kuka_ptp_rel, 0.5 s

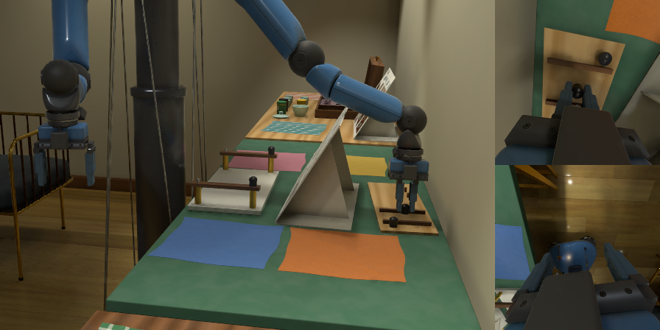R joints -9 16 89 0 -105 9, 527 -141 962, 0 0 -100, 0 -100 0, 94. L joints 61 35 36 6 -69 -72, 360 674 842, 10 -2 -100, -17 -99 0, 21. Torso joints 812. Base. Camera 1809 190 1338, -97 5 -26, 5 100 2

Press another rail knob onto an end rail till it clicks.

L: PTP_REL {A1 -0.56, A2 -8.51, A3 26.56, A4 0.34, A5 -16.16, A6 2.71}
L: GRIP(0.0)
